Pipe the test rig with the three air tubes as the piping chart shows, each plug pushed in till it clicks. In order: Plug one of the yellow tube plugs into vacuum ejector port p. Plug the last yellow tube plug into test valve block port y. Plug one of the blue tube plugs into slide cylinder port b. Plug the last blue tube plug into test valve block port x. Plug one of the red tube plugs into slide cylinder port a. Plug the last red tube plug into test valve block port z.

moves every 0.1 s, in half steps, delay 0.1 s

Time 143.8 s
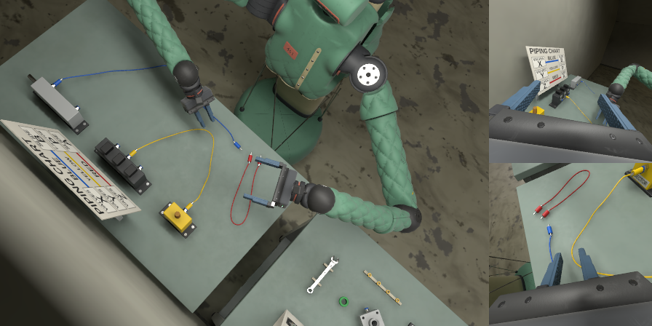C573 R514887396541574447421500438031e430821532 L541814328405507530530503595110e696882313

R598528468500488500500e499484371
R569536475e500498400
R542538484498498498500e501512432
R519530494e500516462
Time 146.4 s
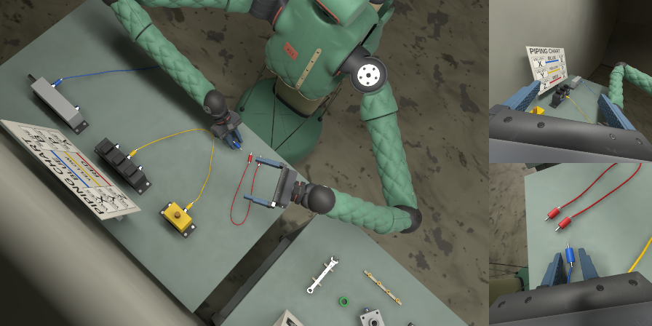C573 R541906383547574452428500430031e430824493 L542814328405507530530503595110e696882313

hold
hold
R500498502500498500469
hold
R500498502500500500500
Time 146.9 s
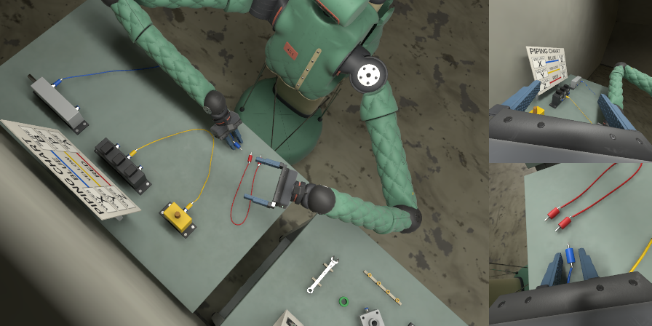C573 R541907383547574452429500430015e430824492 L542814328405507530530503595110e696882313

hold
hold
R502498504
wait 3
R492474501
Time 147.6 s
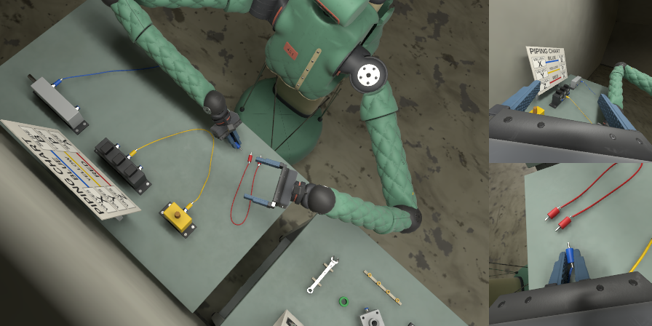C573 R541907383547574452429500430014e430824492 L542814328405507530530503595110e696882313

R480450498500504500500
R459432492500514500500e502462536
R441428488500528500500e499468550
R421438484498544500500e499484554
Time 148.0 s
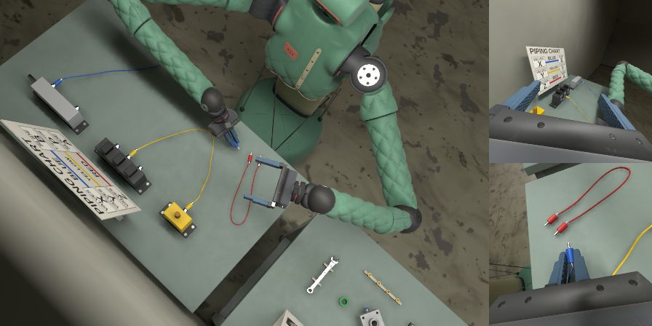C573 R536899382545574451426500433014e430819497 L542814328405507530530503595110e696882313

R413458483498554500500e498504544
R405476482498560500500e496512536
R401486482500560502500
R401494484500560502500
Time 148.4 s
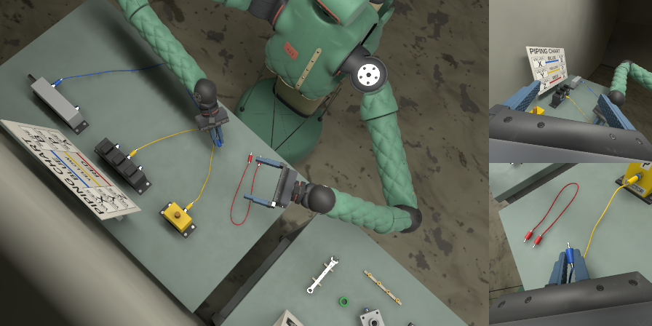C573 R519889378526574438407500463014e429817508 L542814328405507530530503595110e696882313

R401496484498562500500e495524508
R403498486498562500500e496518498
R401496488498562502500e497514490
R401496490500560502500e498512484
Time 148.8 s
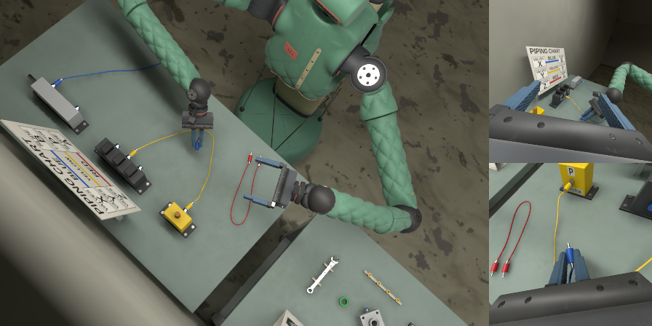C573 R499889375497574432400501505014e428821512 L541814328405507530530503595110e696882313

R401498490500560502500e498508476
R399500488500562502500e499504466
R403504486500558502500e500504460
R406514478500548502500e500510458
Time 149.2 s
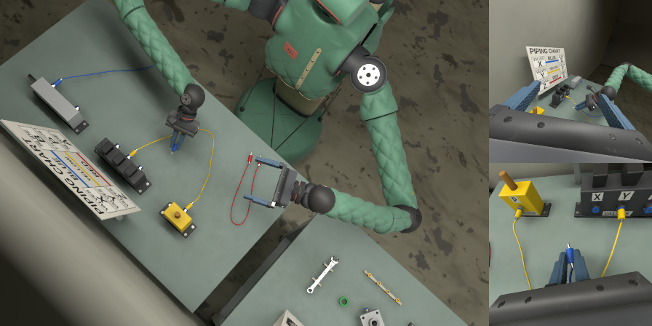C573 R478888372469573439411501546014e428823509 L541814328405507530530503595110e696882313

R414526473500534502500e500516460
R435532469500518502500e500520462
R459528470e499518468
R476516477
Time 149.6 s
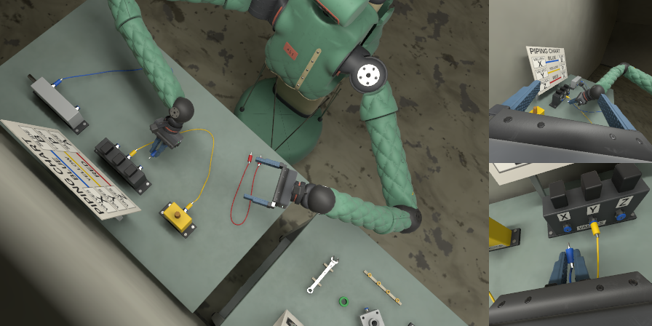C573 R461893366454573449426500567014e428825503 L541814328405507530530503595110e696882313

R487506487500500500500
hold
R500498500
hold
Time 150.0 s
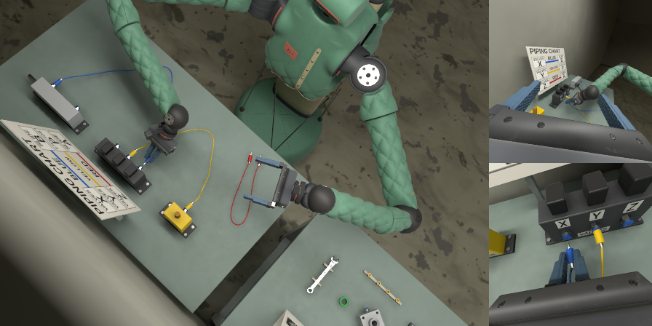C573 R457896362454573450426500567014e428826501 L542814328405507530530503595110e696882313

R500498502
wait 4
R500496500
R496496498
R492496495
R491498493
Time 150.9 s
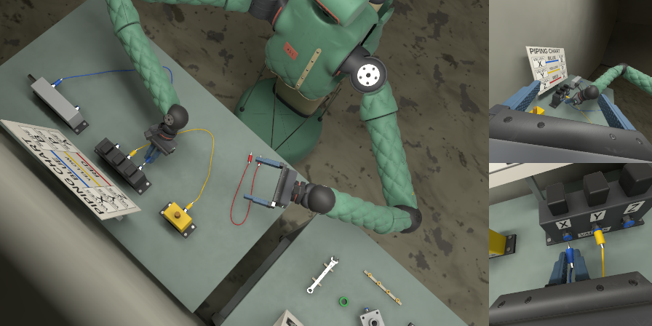C573 R457896362454573450426500567014e428826500 L542814328405507530530503595110e696882313

R493498493
R493498493500502500500
R493496493
R491496493
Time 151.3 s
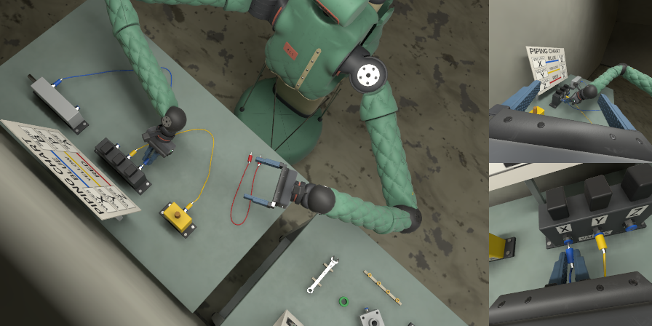C573 R455896360454573450426500568014e428826499 L541814328405507530530503595110e696882313

R491496493
R489496491
R491496491
R489496489e501498486
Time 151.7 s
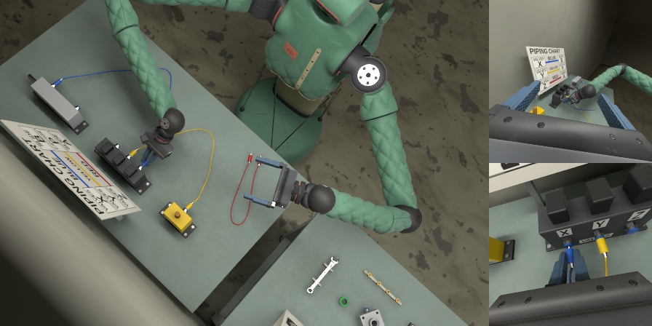C573 R454896359454574451427500568014e428826498 L542814328405507530530503595110e696882313

R487496489
R487496489
R500498502500500500500
R500496502498500502500
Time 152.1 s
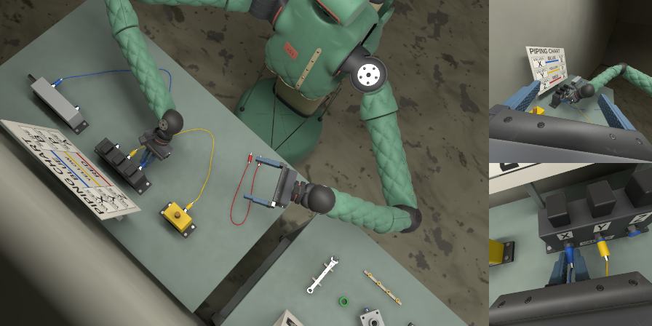C573 R453896358454574451427499568014e429825497 L542814328405507530530503595110e696882313

hold
hold
hold
hold
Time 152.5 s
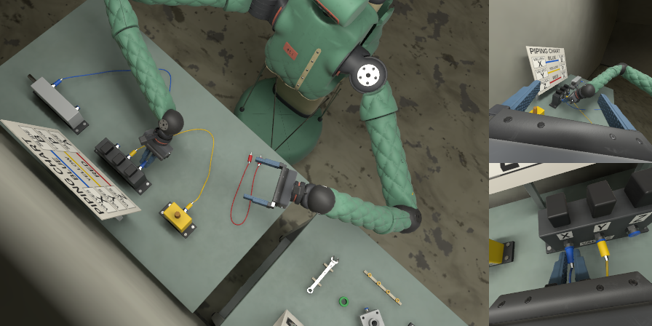C573 R453896358454574451427499568014e429826497 L541814328405507530530503595110e696882313

hold
R500496502
hold
hold
R500496502498500500517
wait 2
R502496504
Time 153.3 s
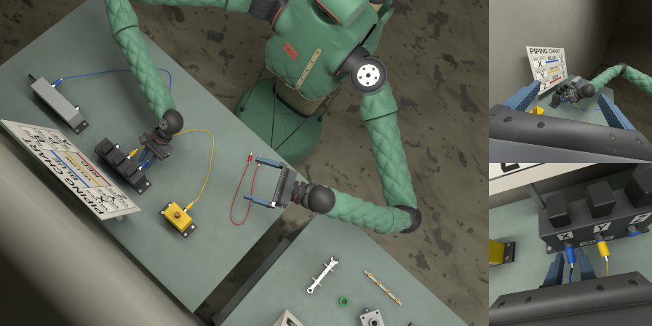C573 R453896358454574450427500568031e429826498 L541814328405507530530503595110e696882313

hold
hold
hold
R511480511 L517510494500498498500
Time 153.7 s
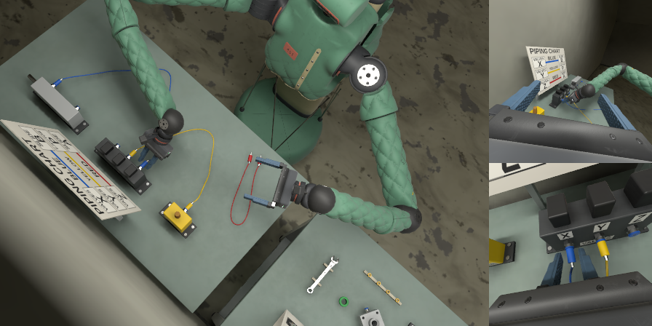C573 R453896358454573450427500568031e429826498 L542814328405507530530503595110e696882313

R528462521500498500500 L534524483498494496500
R560454520500486500500e504480502 L553536473497482490500
R585460513500472500500e504480498 L562544466496472483500
R590470503502458498500e502488500 L564548460496462476500
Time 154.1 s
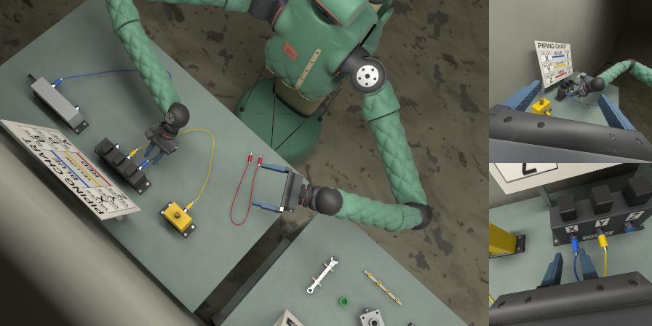C573 R461889361457573447422500563031e429823500 L549820323403512521522503598110e706881316

R581484498504446498500e499496508 L563550458499458472500
R571492495504438498500e499498514 L561552458501454470500
R563496496504438496500e499498514 L560552460503454470500
R561496496504436496500e499498510 L566552460505454470500
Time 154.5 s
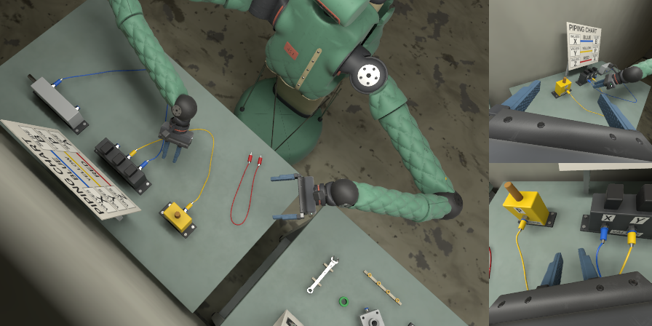C573 R478886360480575437404499530031e429820503 L562831314405531492492501600110e727866324

R561496496504434498500e500496502 L570550459507452471500
R561498496502434498500e503494490 L572550459509452471500
R559498498502438498500 L568548463511454471500
R559498498504436500500 L570550463515454471500
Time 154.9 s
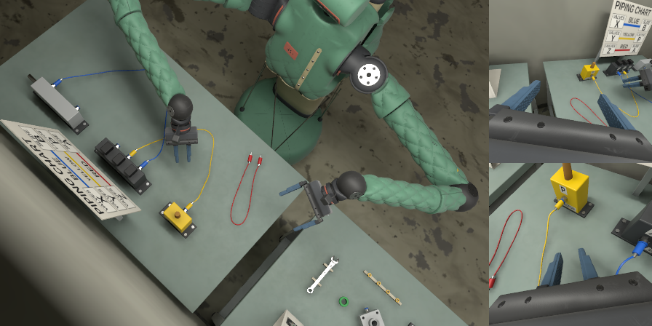C573 R491886359510577437401500484031e429819505 L577842305421550465460501592110e738858330

R558498500504436500500 L570550465517454476500
R556500502504436500500 L569548469516460480500
R558500504504436500500 L565546470514466481500
R556498504502438502500 L555536475509476487500
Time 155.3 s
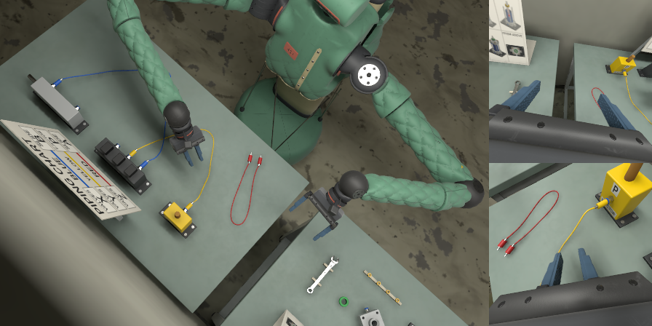C573 R503886359535579450418500442031e429821500 L591853298443566451434499576110e742855333

R556498504502436502500e502534442 L544528482507486493500
R556500504502436502500e507532430 L529518489
R554498505502438504500 L517508496
R554500505502438504500 L506502501
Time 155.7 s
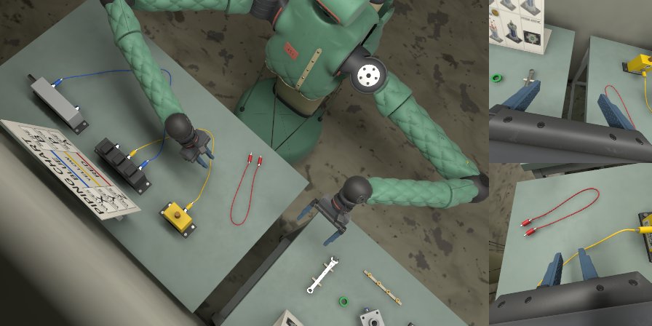C573 R514886359551581472452500412031e430827489 L599859293451571449428499569110e747852337

R550498505502438504500
R552500507502436504500
R550498507500436504500e525518414
R550498507500436504500e529512412
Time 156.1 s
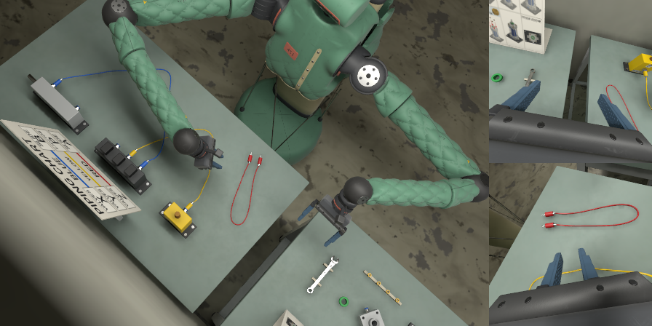C573 R525887360556583497495500400031e433832474 L600859293451571449428500569110e748852338

R546498507500438504500e533508413
R544500504500438504500e537508411
R546498505500438504500
R546500505498438504500
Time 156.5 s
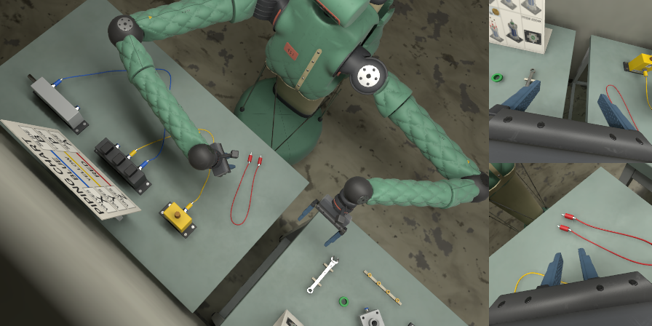C573 R535887360549584521539500408031e439833458 L600859293451571449428500569110e748852338

R544500504498438504500
R542500504498438504500e549504416 L500496504
R544502502498438504500e550498421
R550504503496438502500e557502417
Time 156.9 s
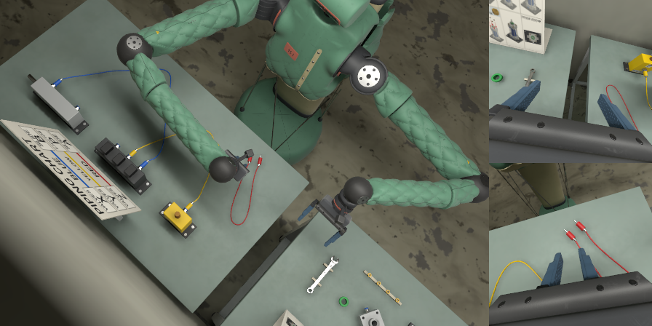C573 R544887361534586539575500434031e447834442 L600859293451571449428499569110e748852338

R554510501496438502500e561506418
R562516502496446502500
R566526505498456502500
R553536511498472502500
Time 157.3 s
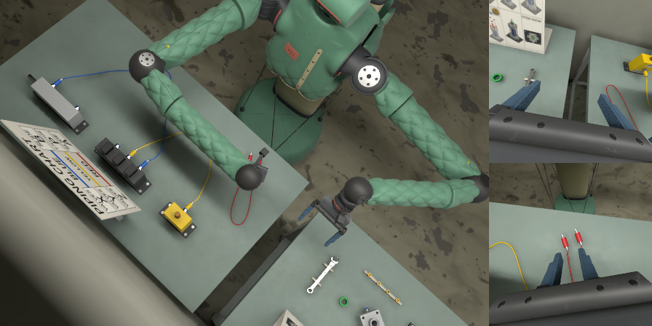C573 R556890360515587547595500470031e458833427 L600859293451571449428499569110e748852338

R533540513
R515530514498498500500
R505518509
R499506506500500500500
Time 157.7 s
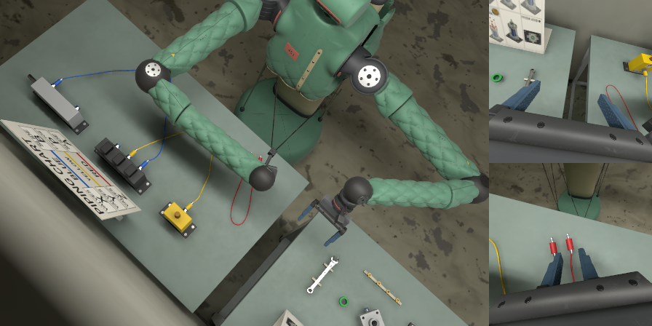C573 R562898362510588547598500478031e463838421 L600859293451571449428500569110e747852338

hold
hold
hold
hold
hold
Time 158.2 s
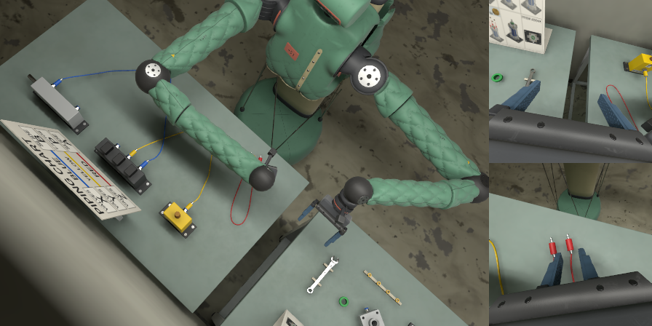C573 R562899362510588547598500478031e463838421 L600859293451571449428499569110e748852338

hold
L497494506
L497492506
L499494506
hold
